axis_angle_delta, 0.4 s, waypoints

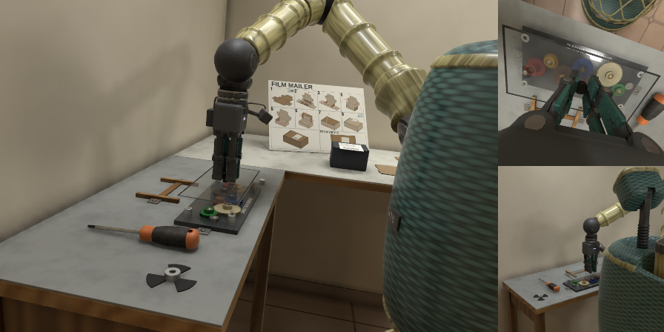R 508 -171 80, 1 -1 -100, 10 100 -1, 18. Base. Camera 405 589 293, 7 -97 -25, -99 -9 9

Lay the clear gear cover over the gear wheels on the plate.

position: -0.1 0.0 -1.0; gripper: 0.0
